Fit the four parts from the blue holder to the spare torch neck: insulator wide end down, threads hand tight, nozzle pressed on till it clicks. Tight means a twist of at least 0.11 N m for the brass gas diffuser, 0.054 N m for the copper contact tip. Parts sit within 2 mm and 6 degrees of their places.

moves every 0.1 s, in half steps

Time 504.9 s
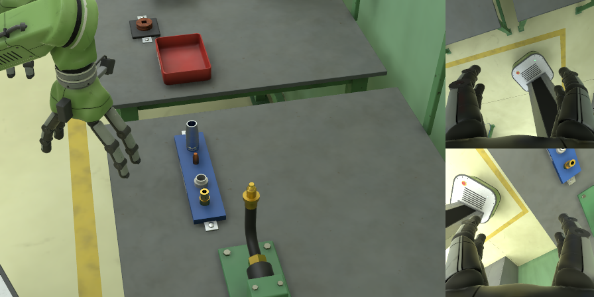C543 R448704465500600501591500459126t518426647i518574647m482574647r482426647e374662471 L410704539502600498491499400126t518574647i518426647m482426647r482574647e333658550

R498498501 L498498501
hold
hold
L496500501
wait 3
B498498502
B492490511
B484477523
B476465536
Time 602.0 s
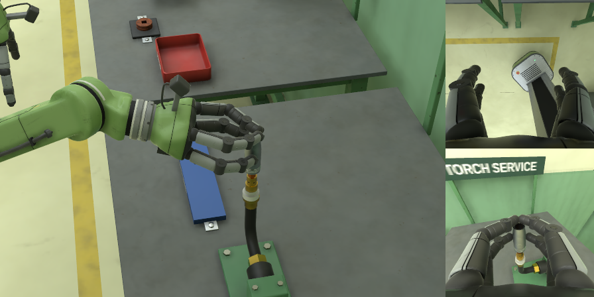C543 R514683446598521495495500400000t518492646i518505646m482518646r482480647e378687441 L401704517502600499516499401126t518574647i518426647m482426647r482574647e324659509

R498530500i500496499
R498524500
R496518500
R496508500
hold
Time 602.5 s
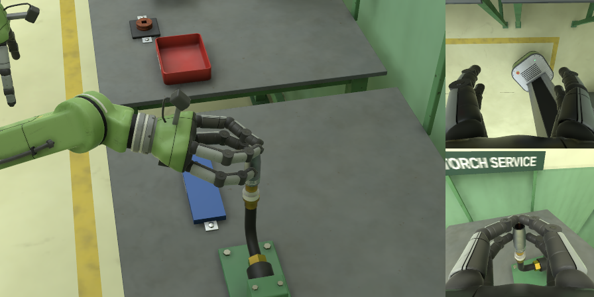C543 R514688446598521494494500400000t518492646i518505646m482518646r482480647e377687441 L401704517502600499516499401126t518574647i518426647m482426647r482574647e324659509

hold
hold
hold
hold
hold
R496498500
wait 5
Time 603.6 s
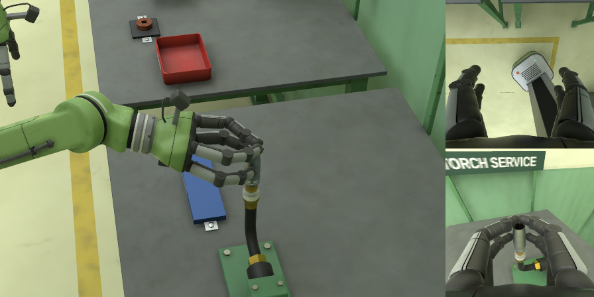C543 R514688446598521494494500400000t518492646i518505646m482518646r482480647e376687441 L401704517502600499516499401126t518574647i518426647m482426647r482574647e324659509

hold
hold
Ri500497498
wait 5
R498500500
R498504500
R498506500
R498508500
R498508500
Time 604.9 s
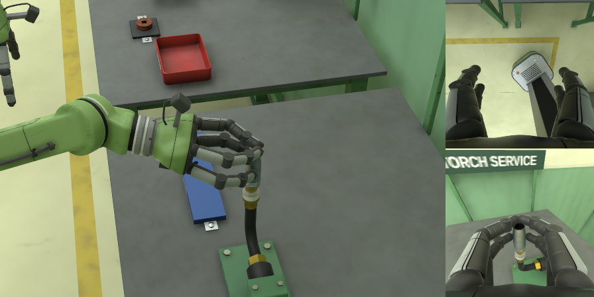C543 R514690446598521494494500400000t518492646i518505646m482518646r482480647e377688441 L401704517502600499516499401126t518574647i518426647m482426647r482574647e324659509

R496510500
R496508500
R496510500
R498512500
R498512500
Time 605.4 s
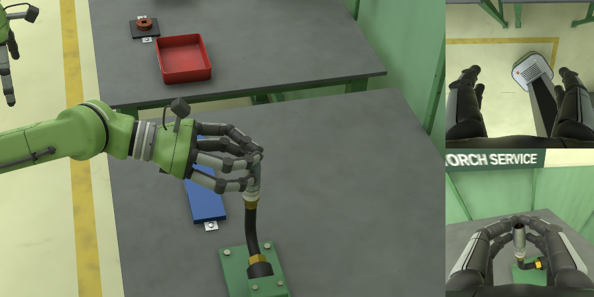C543 R514692446598520494494500400000t518492646i518505646m482518646r482480647e376688441 L400704517502600499516499401126t518574647i518426647m482426647r482574647e324659509

Rt500507498i500491496m500490497r500510497
R496508498t500511495i500485493m500484494r500517494
Rt500511495i500484492
Rt500511495m500484494
hold
hold
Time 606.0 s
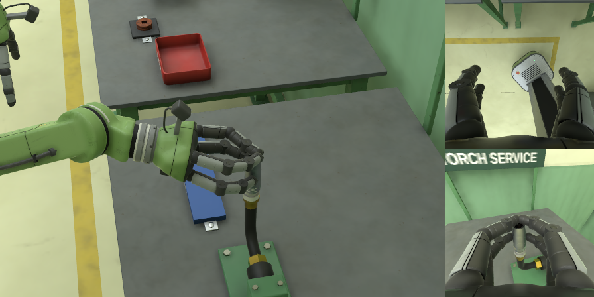C543 R514693446598521494494500400000t518494646i518505646m482517646r482481646e376688441 L401704517502600499516499401126t518574647i518426647m482426647r482574647e325659509

R496494500t500511495i500484492
R496484500
R496474500
R494468500500498496500
hold
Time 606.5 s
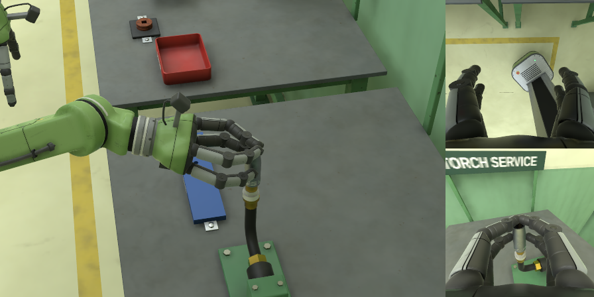C543 R514689446598520495495500400000t518494646i518505646m482517646r482481646e376688441 L401704517502600499516499401126t518574647i518426647m482426647r482574647e324659509

R494492500
hold
hold
hold
hold
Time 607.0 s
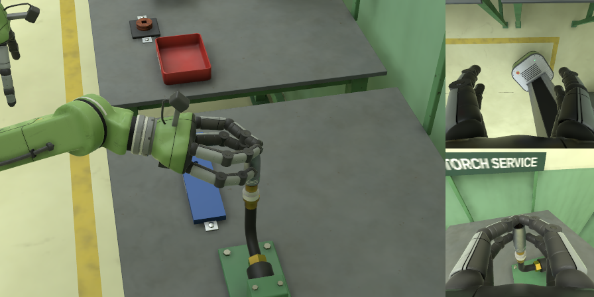C543 R514689446598520495495500400000t518494646i518505646m482517646r482481646e376688441 L401704517502600499516499401126t518574647i518426647m482426647r482574647e325659509

hold
R496500498
R496504498
R498508498
R498508500
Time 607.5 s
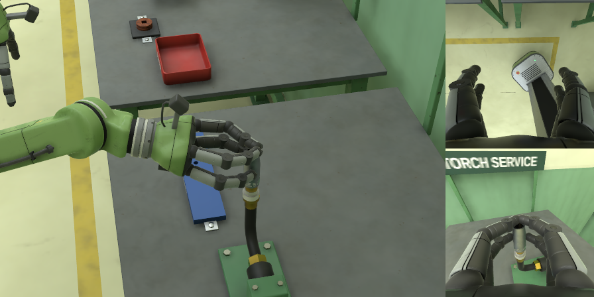C543 R514690446598520495495500400000t518494646i518505646m482517646r482481646e376688441 L401704517502600499516499401126t518574647i518426647m482426647r482574647e324659509

R496508500
R494506500
R494506500
R496508500
R496510500
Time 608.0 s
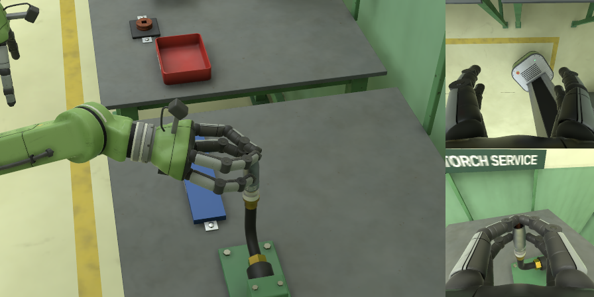C543 R513692446598519495495500400000t518494646i518505646m482517646r482481646e375688441 L401704517502600499516499401126t518574647i518426647m482426647r482574647e324659509

R498512500
hold
hold
R496504498
hold
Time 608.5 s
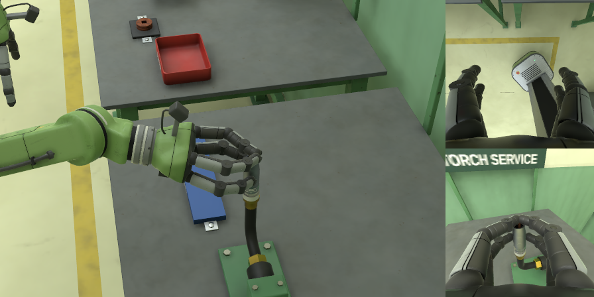C543 R513693446598519495495500400000t518494646i518505646m482517646r482481646e375688441 L401704517502600499516499401126t518574647i518426647m482426647r482574647e325659509

hold
hold
R498508500t500517491i500475486m500476489r500525489
R498512500t500523487i500468479m500468483r500533483
R496516500i500467478m500467482r500534482
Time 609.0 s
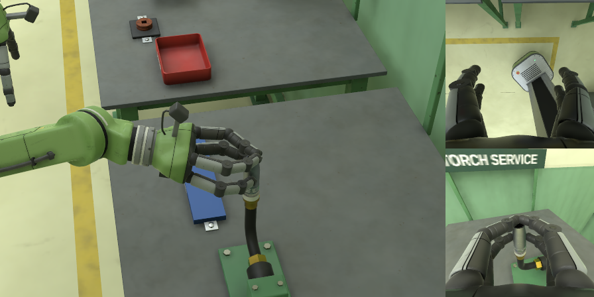C543 R513693446598519495495500400000t518495645i518504646m482516646r482481646e376688441 L400704517502600499516499401126t518574647i518426647m482426647r482574647e325659509

R496520498
R496522498t500523487
R498524498
R498524498
hold
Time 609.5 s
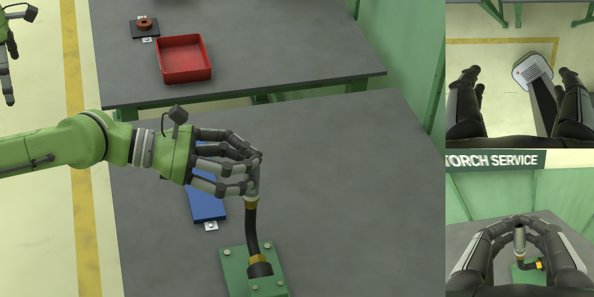C543 R514694446598518495495500400000t519495646i518505646m482516646r482482646e376688441 L400704517503600499516499401126t518574647i518426647m482426647r482574647e325659509

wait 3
R496514498
R496506500
R496496500
R496488500
R496480500500500500500
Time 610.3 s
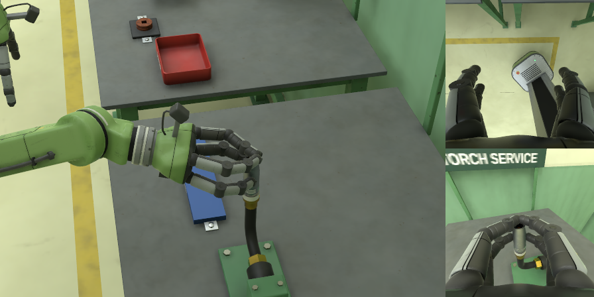C543 R513694446598520495495500400000t518495646i518505646m482516646r482482646e375688441 L401704517502600499516499401126t518574647i518426647m482426647r482574647e325659509

R496472500498500496500
R496466500500500492500
R494474500500500492500
hold
hold
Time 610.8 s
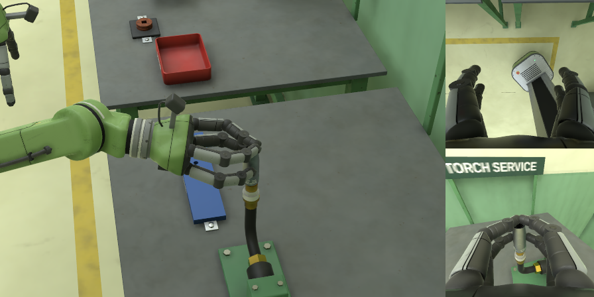C543 R513688446599516495495500400000t518495646i518505646m482516646r482482646e375688441 L400704517503600499516499401126t518574647i518426647m482426647r482574647e324659509

hold
R498498500
hold
hold
hold
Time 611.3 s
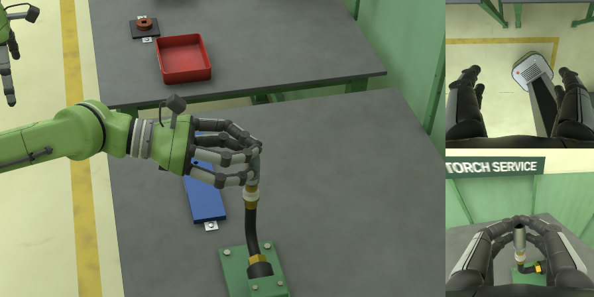C543 R513689446599516495495500400000t518495646i518505646m482516646r482482646e375688441 L401704517502600499516499401126t518574647i518426647m482426647r482574647e324659509

hold
hold
hold
hold
R498502500
R498506500
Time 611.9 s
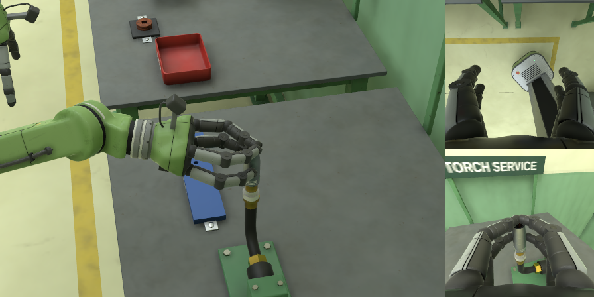C543 R513689446599516495495500400000t518495646i518505646m482516646r482482646e375688441 L401704517502600499516499401126t518574647i518426647m482426647r482574647e324659509

R498508500
R498510498
R496512498
R496512500
R496510500
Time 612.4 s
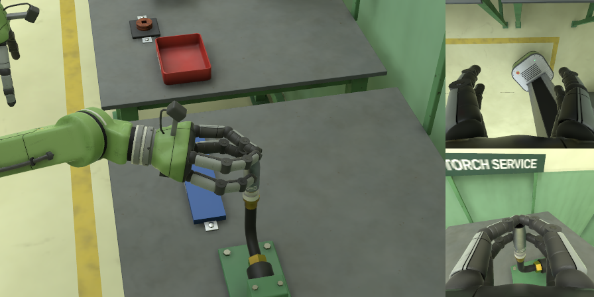C543 R513692446599516495495500400000t518495646i518505646m482516646r482482646e375688441 L401704517502600499516499401126t518574647i518426647m482426647r482574647e324659509

R498512500
hold
hold
hold
R496508500
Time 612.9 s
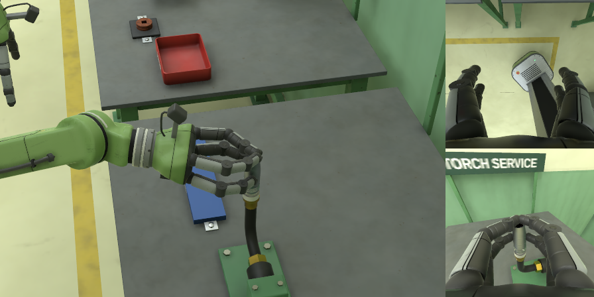C543 R514693446599516495495500400000t518495646i518505646m482516646r482482646e375688441 L401704517502600499516499401126t518574647i518426647m482426647r482574647e325659509

R496514500
R496516498
R496520498
R496524498
R496526500
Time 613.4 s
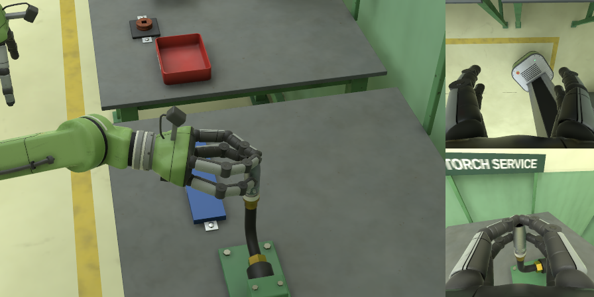C543 R513694446599514495495500400000t519495646i518505646m482516646r482482646e375689441 L400704517503600499516499401126t518574647i518426647m482426647r482574647e325659509

hold
hold
hold
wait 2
R498512498
R498506498
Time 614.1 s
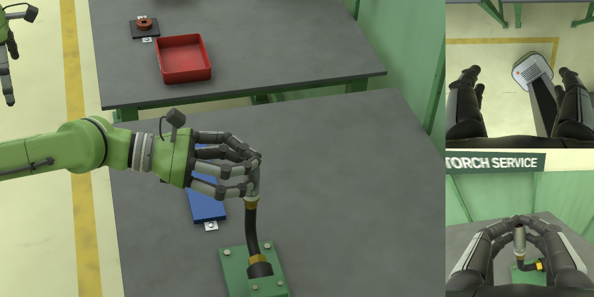C543 R513695446599515495495500400000t518495646i518505646m482516646r482482646e375689441 L400704517503600499516499401126t518574647i518426647m482426647r482574647e325659509

R498502498
R498498498
R498496498
R496494498
R496494498
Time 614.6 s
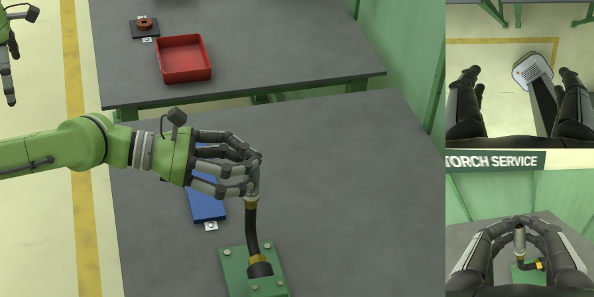C543 R513695446599516495495500400000t518495646i518505646m482516646r482481646e375688441 L401704517502600499516499401126t518574647i518426647m482426647r482574647e325659509

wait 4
Rt500518489i500472482m500471485r500529485
Rt500501497i500493494m500488495r500513495
Rt500480501i500519501m500509500r500493500
Rt500474501i500529501m500517501r500486501
Rm500519501r500485501
